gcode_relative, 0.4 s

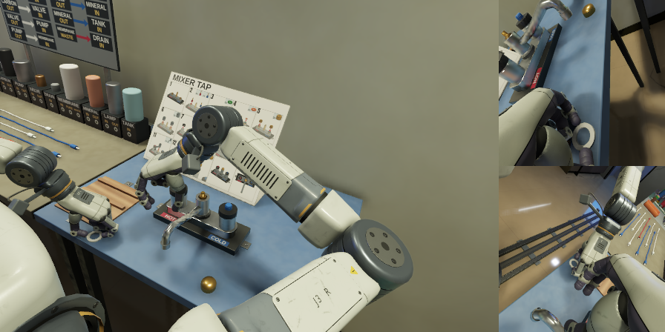R 401 16 164, 0 0 -100, -32 95 0, 41, tips 15 19 124, 24 74 125, 6 75 125, -10 41 66, -22 39 60. L 362 199 -3, 0 0 -100, -50 87 0, 19, tips 17 -23 107, 17 -70 108, 6 -44 74, -10 -40 66, -21 -39 59. Base. Camera 38 -308 576, 79 31 -53, 43 -89 12

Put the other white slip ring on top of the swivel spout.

T1 G91 G1 X-6.4 Y-52.0 Z-11.3 A0.1 B-0.2 C-16.3 S40.9
T2 G91 G1 X0.0 Y0.0 Z0.0 A0.0 B0.0 C0.0 S17.1
T2 M100 (thumb) -0.1 -0.5 -0.9
T2 M100 (index) 1.1 0.1 -1.0
T2 M100 (middle) 0.0 0.0 -3.1
T2 M100 (ring) 0.1 0.1 -2.4
T2 M100 (little) -0.2 -1.0 -2.1
